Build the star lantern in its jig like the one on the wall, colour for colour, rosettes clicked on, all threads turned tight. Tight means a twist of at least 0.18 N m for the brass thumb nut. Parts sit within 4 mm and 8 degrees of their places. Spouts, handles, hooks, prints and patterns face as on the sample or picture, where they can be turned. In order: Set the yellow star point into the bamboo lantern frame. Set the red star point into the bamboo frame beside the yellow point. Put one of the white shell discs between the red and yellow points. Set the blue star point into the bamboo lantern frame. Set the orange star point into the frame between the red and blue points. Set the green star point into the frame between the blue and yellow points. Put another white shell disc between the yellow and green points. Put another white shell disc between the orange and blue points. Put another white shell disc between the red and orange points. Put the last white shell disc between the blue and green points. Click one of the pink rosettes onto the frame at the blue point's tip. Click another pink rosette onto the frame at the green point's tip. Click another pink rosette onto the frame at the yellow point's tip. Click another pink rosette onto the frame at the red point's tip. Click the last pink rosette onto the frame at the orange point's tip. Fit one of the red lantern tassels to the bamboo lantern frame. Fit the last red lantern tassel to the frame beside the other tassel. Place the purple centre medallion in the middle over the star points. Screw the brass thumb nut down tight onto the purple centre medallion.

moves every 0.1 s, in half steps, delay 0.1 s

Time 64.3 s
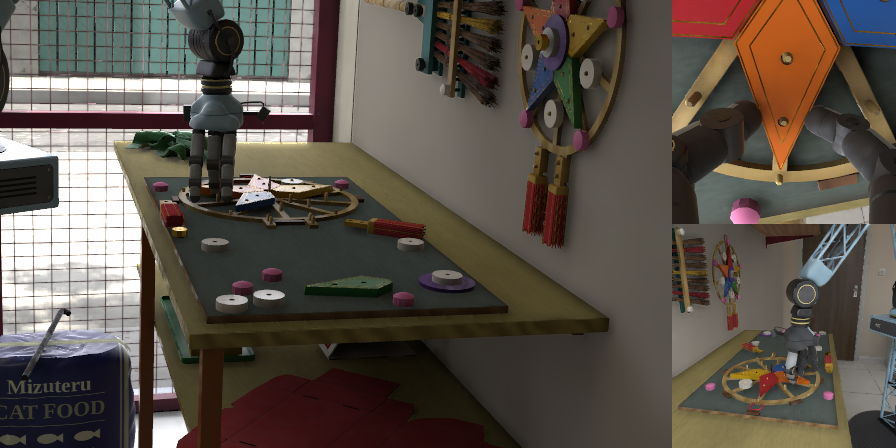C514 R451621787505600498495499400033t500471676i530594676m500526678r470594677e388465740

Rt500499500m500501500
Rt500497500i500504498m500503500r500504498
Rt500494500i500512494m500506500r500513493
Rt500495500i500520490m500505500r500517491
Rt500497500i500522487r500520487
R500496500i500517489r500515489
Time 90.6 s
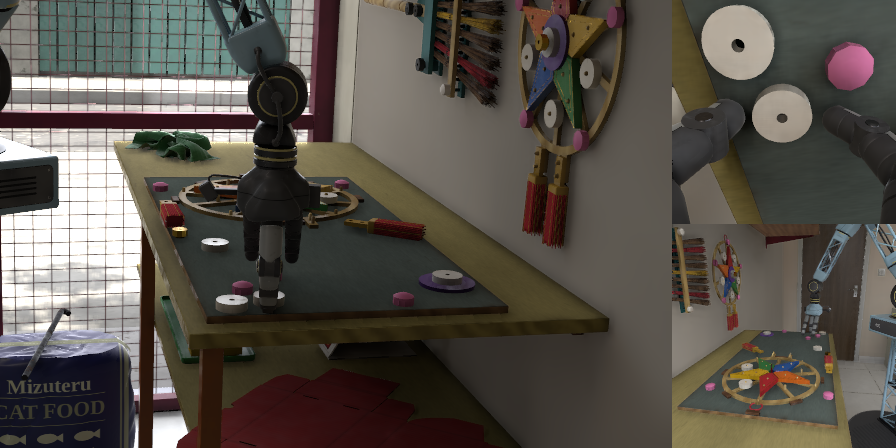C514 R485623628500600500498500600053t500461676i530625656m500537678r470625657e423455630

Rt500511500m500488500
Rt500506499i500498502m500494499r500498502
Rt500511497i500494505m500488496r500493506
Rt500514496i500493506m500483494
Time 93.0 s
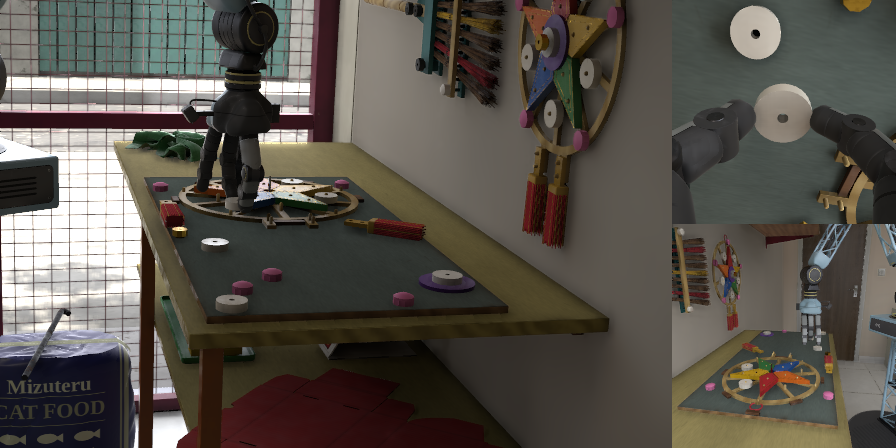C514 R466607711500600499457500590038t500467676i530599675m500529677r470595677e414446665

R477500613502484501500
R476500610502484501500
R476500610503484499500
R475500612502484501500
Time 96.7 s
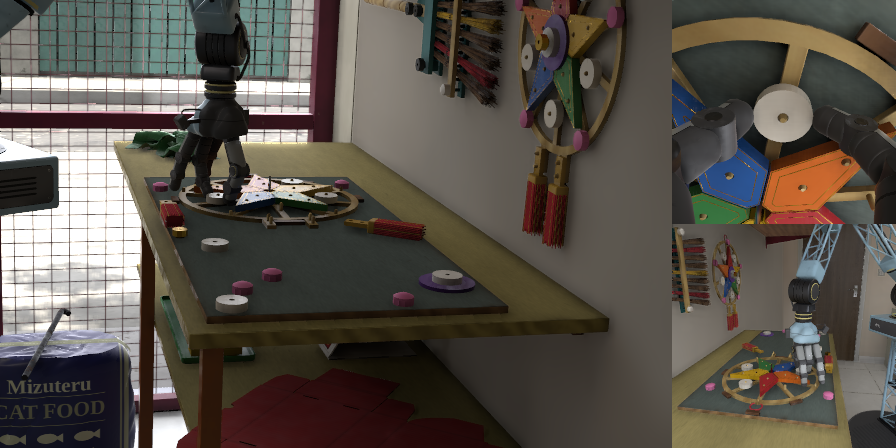C514 R453621770501600499433501574043t500465676i530599675m500531678r470595677e431462700

Rt500494499i500513492m500506500r500516491
Rt500496499i500515490m500505500r500517491
Rt500499500i500515490r500516490
R500488500t500498500i500514490m500503500r500516489
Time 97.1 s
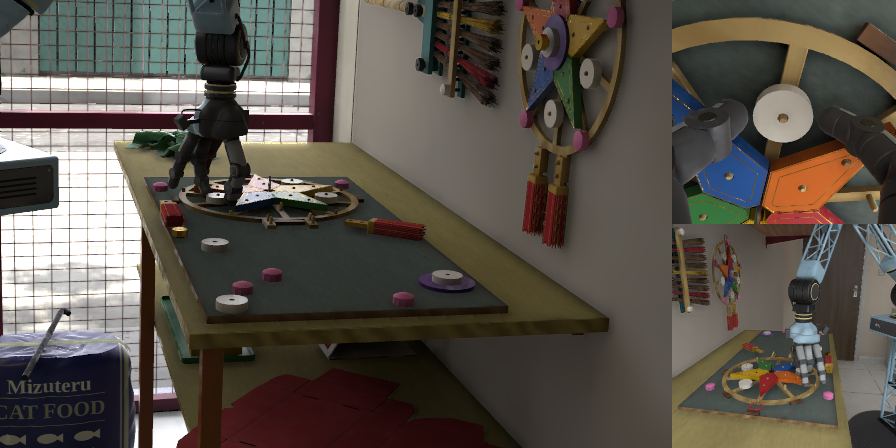C514 R453621770501600499433501574053t500461676i530611668m500537678r470609669e431462700

R499466497i500511492r500513490
R501450474500508500500i500507494r500510492
R504452434500520500500
R508466400500532500500i500503498r500503497
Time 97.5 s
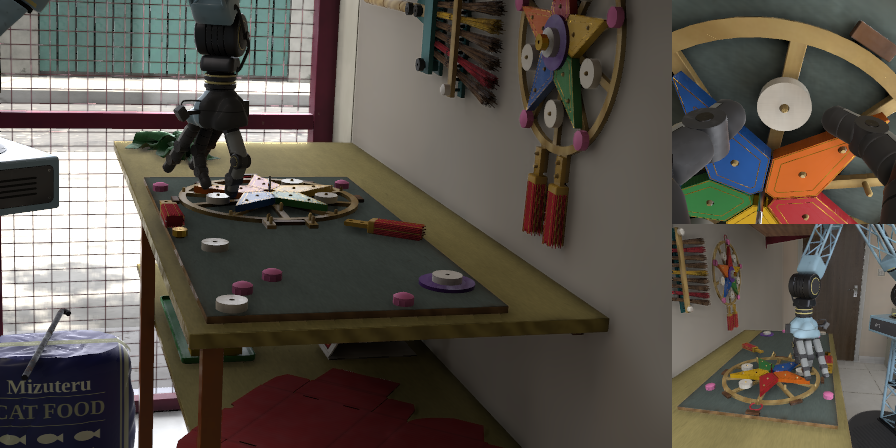C514 R453614767501600499436501577056t500459676i530622659m500539678r470622660e425457694

R512482384502538501500i500504496
R511494382501540503500i500503497r500504497
R509500381499540502500r500504496
R509500381499540502500r500503497
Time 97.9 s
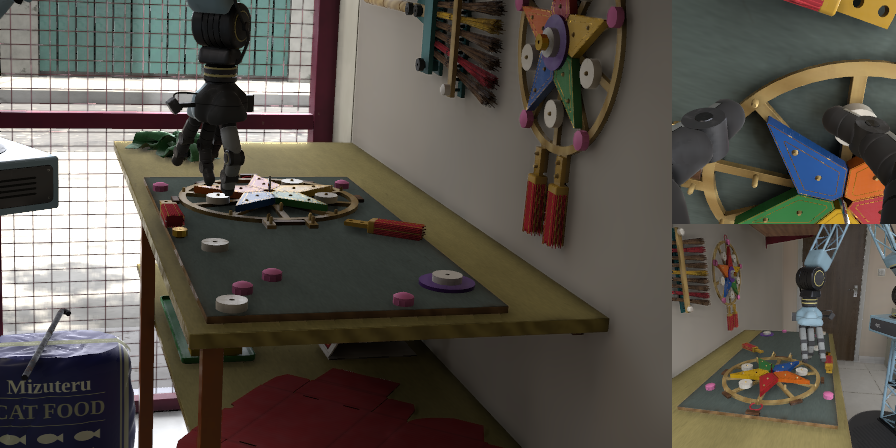C514 R455611744500600501458500591057t500459676i530625657m500539678r470623659e418449681

R509500381497540501500r500501499
R511500380500542500500
R511500382500542500500
R509502381500540500500
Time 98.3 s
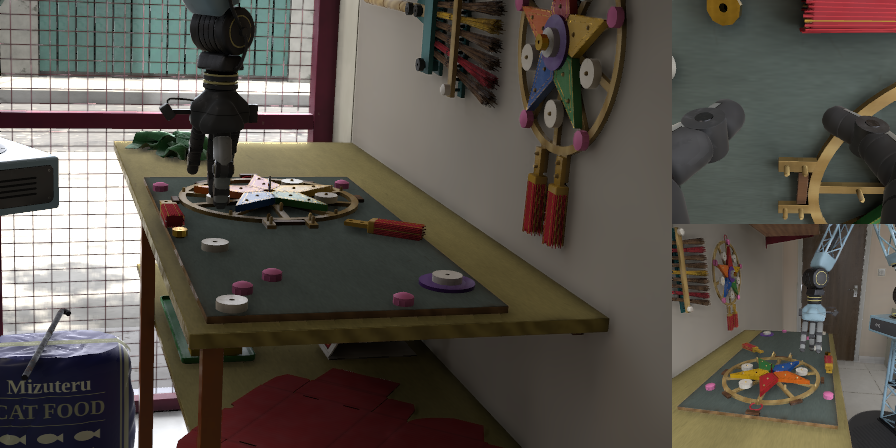C514 R457611720500600501486499599057t500459676i530625657m500539678r470625657e411445672

R508506383497538501500
R507514400497532501500
R506522430497520501500
R502524461498510499500
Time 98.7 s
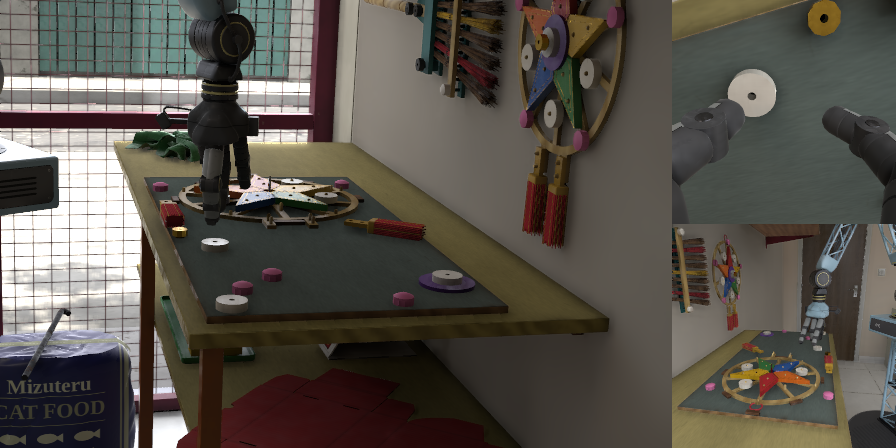C514 R459613698500600501511499599057t500459676i530625657m500539678r470625657e410444665

R502514486
hold
hold
hold
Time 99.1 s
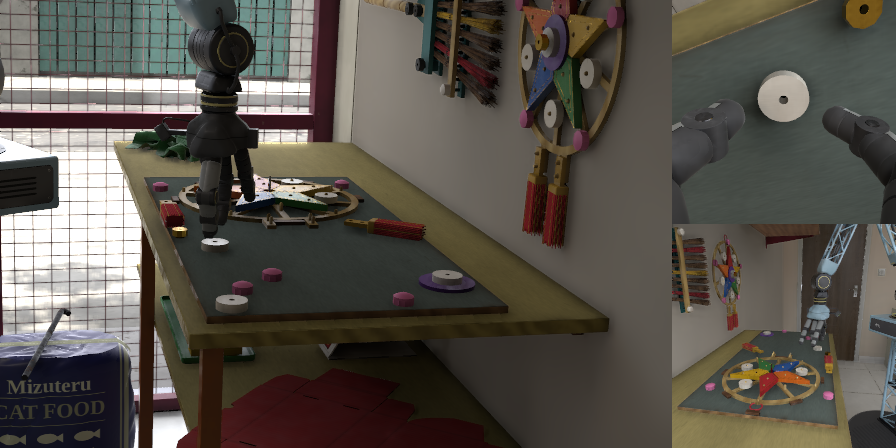C514 R459615694500600500513500599057t500459676i530625657m500539678r470625657e411445666

R499512502
R499524502
R500532500
R500530500
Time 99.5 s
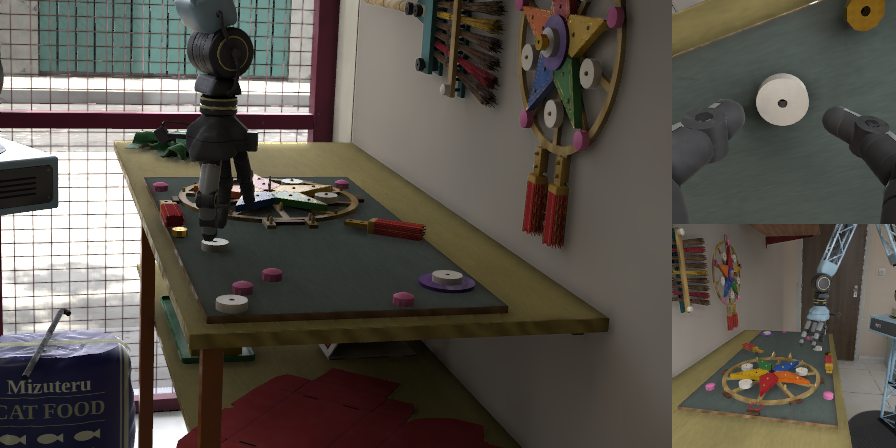C514 R459618695500600500513500599057t500459676i530625657m500539678r470625657e415446667

R500524500
R500518500
R500510500
hold
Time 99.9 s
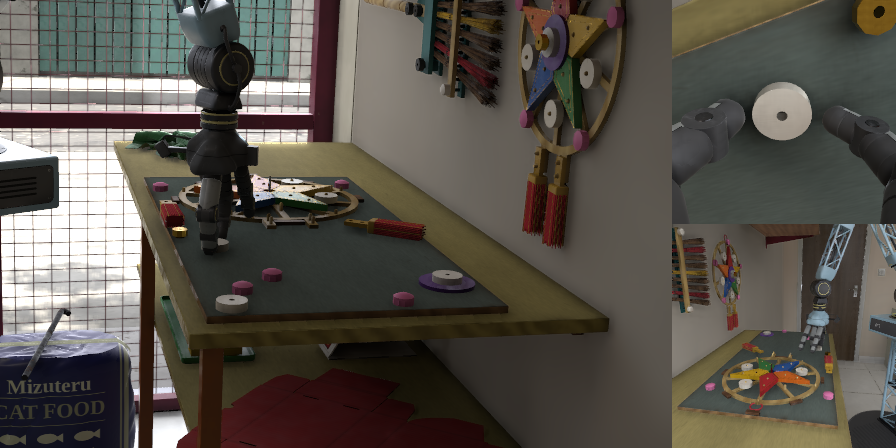C514 R459623695500600500513500599057t500459676i530625657m500539678r470625657e419448668

hold
Rt500501501m500499501
Rt500505500m500496500
Rt500508500m500492500
Rt500512500m500489500
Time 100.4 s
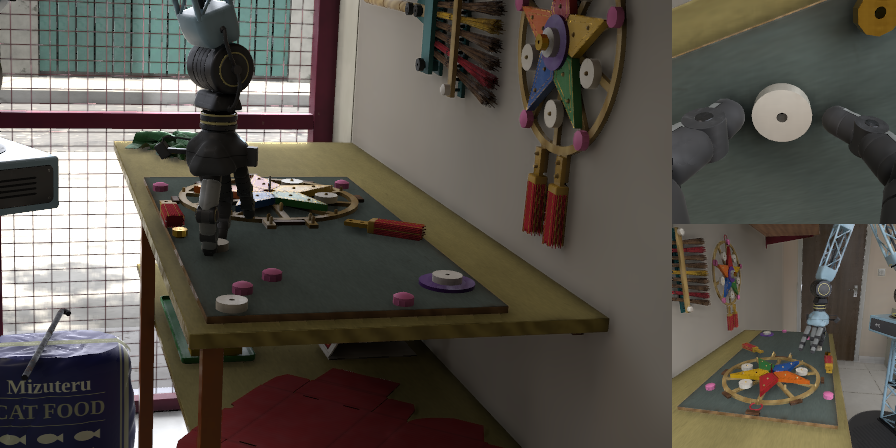C514 R459623695500600500513500599056t500459676i530625657m500538678r470625657e419448669

Rt500512500m500489500
Rt500506499i500498502m500494499r500498502
R501504503502500501500t500512497i500493506m500487496r500493506
Rt500516495m500482494
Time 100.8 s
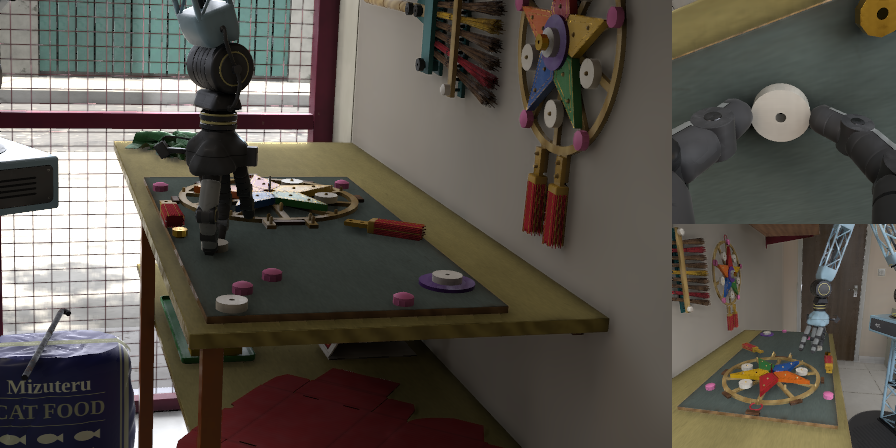C514 R459623694500600499513501599040t500465676i530624658m500528678r470624658e419448669

R500500500i500492506m500484495r500492506
R499482502t500515496i500492506r500492506
R499460506i500492506m500484495r500492506
R499436526500504500500t500513497i500492505r500492505
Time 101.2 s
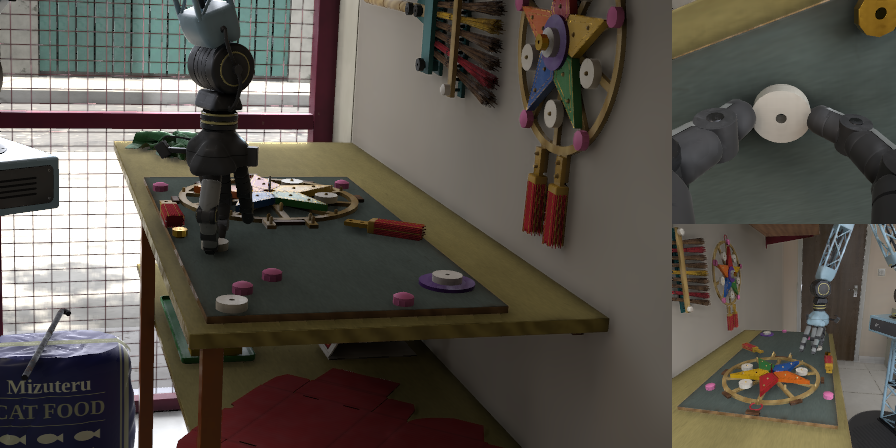C514 R459621695500600500513500599036t500467675i530614665m500527677r470614665e415447667

R499428550500508500500i500492505r500492505
R498442581500510500500i500492505r500492505
R496466599502510501500i500492505r500492505
R497488611502510501500i500492505m500483495r500492505
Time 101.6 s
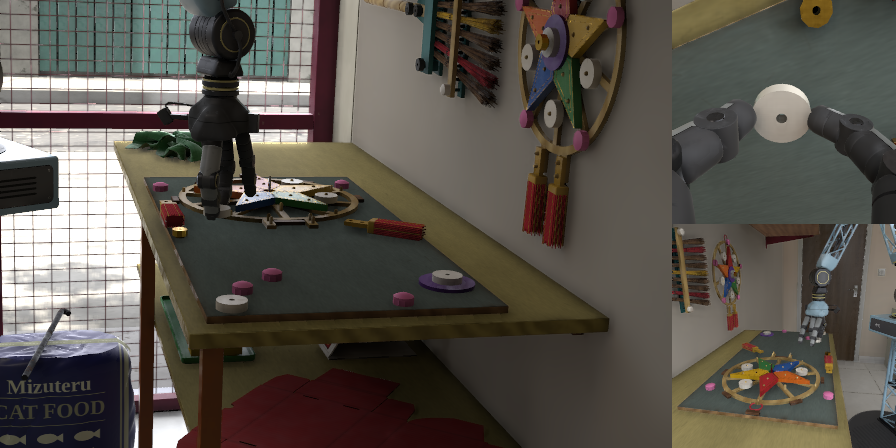C514 R458608706500600500518500598036t500467676i530605671m500527677r470605671e406443671

R496498613500512500500e526514543
R496500615500512500500e529518547
R498500614502512501500
R496500613502512501500r500500499
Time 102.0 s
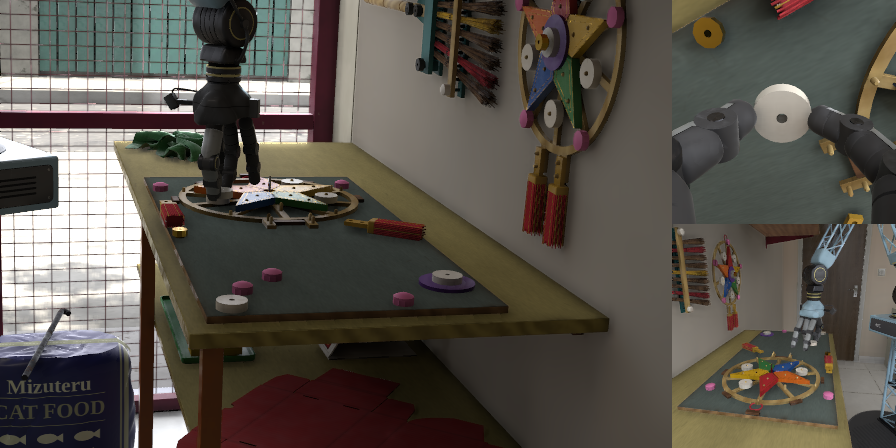C514 R458607730500600500526500596036t500468676i530598675m500527677r470598675e411446680

R496500613502512501500
R496502615502510501500
R496500613503510499500r500497501
R496500613501510498500
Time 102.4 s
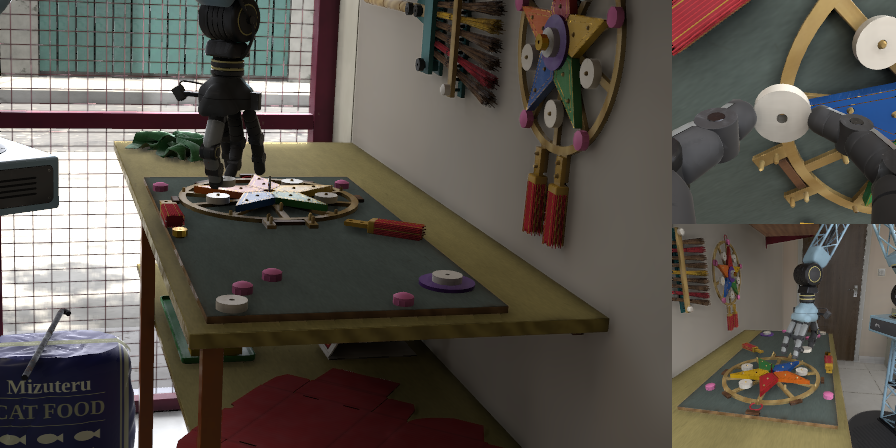C514 R457607753499600500534500594036t500468676i530598675m500527677r470598675e415451693

R495500612501512498500
R496500613502512501500
R496500613502512501500
R497500611503510499500
